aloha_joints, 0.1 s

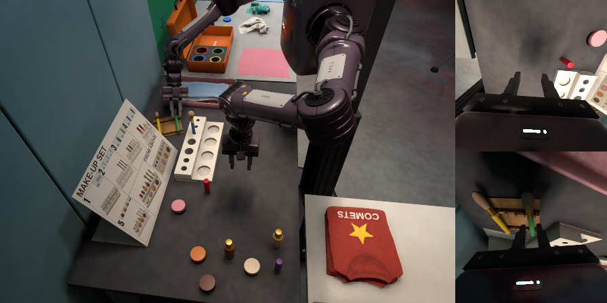R joints 56 38 -83 61 -48 18 8, 548 -161 47, 8 59 -81, -98 -11 -17, 22. L joints 98 67 -123 127 -67 -14 42, 333 265 161, 0 0 -100, 97 -26 0, 44. Torso joints 831. Base. Camera 442 918 963, -7 -67 -74, -99 14 -3
[1.704, 1.172, -2.154, 2.221, -1.163, -0.238, 0.725, 0.40, 0.975, 0.671, -1.451, 1.064, -0.845, 0.309, 0.140, 0.20, 0.831, 0.000, 0.000, 0.000]

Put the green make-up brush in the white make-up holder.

[1.704, 1.172, -2.154, 2.221, -1.163, -0.238, 0.725, 0.40, 0.966, 0.649, -1.455, 1.039, -0.833, 0.308, 0.135, 0.20, 0.831, 0.000, 0.000, 0.000]
